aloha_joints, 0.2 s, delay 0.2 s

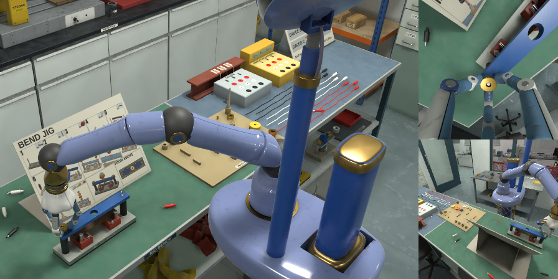R joints -59 57 -15 58 13 66 -144, 443 482 123, 3 0 -100, -98 -18 -3, 23, tips 0 -20 146, 19 10 146, -15 9 145. Torso joints 595. Base. Camera -543 1064 1218, 51 -63 -58, -75 -66 5
[-1.034, 0.993, -0.265, 1.009, 0.219, 1.144, -2.520, 0.16, 0.000, -0.020, 0.146, 0.019, 0.010, 0.146, -0.015, 0.009, 0.145, 0.595, 0.000, 0.000, 0.000]

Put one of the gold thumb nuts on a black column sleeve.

[-1.107, 1.009, -0.429, 1.023, 0.371, 1.152, -1.793, 0.06, 0.001, -0.006, 0.139, 0.002, 0.003, 0.138, 0.002, -0.001, 0.136, 0.595, 0.000, 0.000, 0.000]
